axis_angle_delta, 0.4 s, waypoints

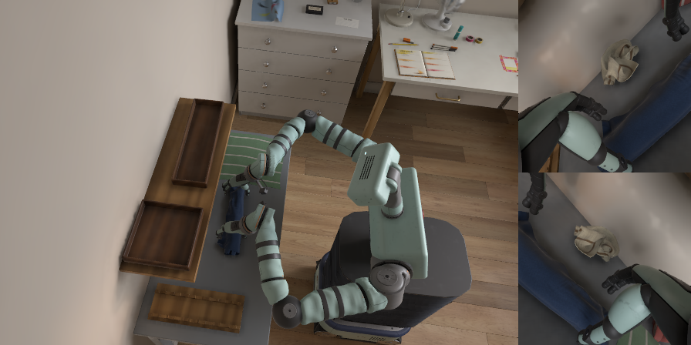R 647 -107 849, 2 3 -100, 100 6 2, 66, tips 12 0 105, 18 79 105, 3 79 105. L 636 68 851, 1 0 -100, -100 -7 -1, 72, tips 12 3 105, 18 -81 106, 3 -81 106. Base. Camera 523 629 2111, 3 -55 -83, -99 -12 4

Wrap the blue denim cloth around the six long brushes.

right position: 0.0 0.0 -3.7; gripper: 6.6; thumb: 0.0 0.0 0.0; index: 0.0 0.0 0.0; middle: 0.0 0.0 0.0
left position: 0.1 0.0 -3.6; gripper: 7.2; thumb: 0.0 0.0 0.0; index: 0.0 0.0 0.0; middle: 0.0 0.0 0.0
base: 0.0 0.0 0.0
